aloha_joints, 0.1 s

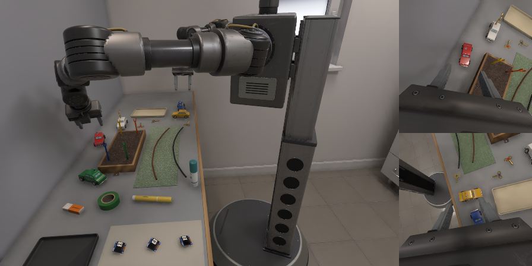R joints 90 45 -91 109 -66 19 -129, 473 -182 153, -14 48 -87, 96 29 1, 60. L joints 99 46 -117 85 -35 14 -96, 663 293 133, 36 -45 -82, -78 -62 0, 64. Torso joints 747. Base. Camera -34 904 520, 32 -82 -48, -94 -34 -3
[1.724, 0.796, -2.042, 1.478, -0.610, 0.238, -1.675, 0.58, 1.563, 0.782, -1.588, 1.899, -1.148, 0.333, -2.256, 0.55, 0.747, 0.000, 0.000, 0.000]

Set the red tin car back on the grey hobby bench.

[1.724, 0.796, -2.042, 1.477, -0.610, 0.238, -1.675, 0.58, 1.628, 0.798, -1.563, 1.896, -1.201, 0.404, -2.250, 0.55, 0.747, 0.000, 0.000, 0.000]
